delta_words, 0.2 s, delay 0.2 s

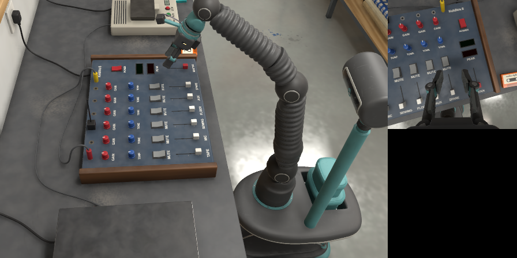R -28 808 1057, -45 89 10, 9 -7 99, 41. Camera 1008, 5 73 68, 100 -7 0

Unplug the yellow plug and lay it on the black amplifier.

R left 100 down 6 near 10 tipnear 1 cw 3 tipleft 12 close 1
